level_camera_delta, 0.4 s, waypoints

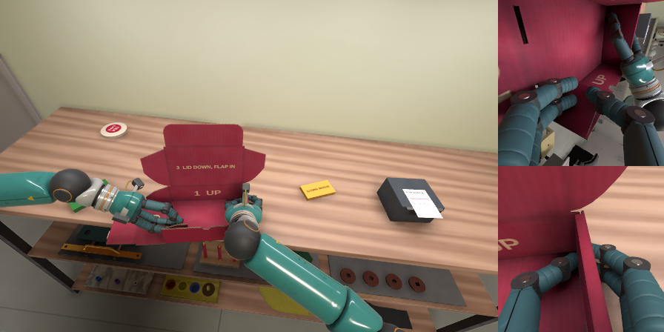R 17 554 419, 3 57 82, 100 -3 -1, 3, tips 0 -9 144, 12 11 146, -12 11 146. L -157 528 327, 85 52 -3, 52 -85 -1, 9, tips 0 14 146, 12 -12 147, -12 -12 147. Base. Camera 578, 4 70 71, 100 -6 0

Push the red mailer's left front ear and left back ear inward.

R502504500503500500498t500525485i500476487m500476488 L428499517500494500499t500500500i500500501m500500500
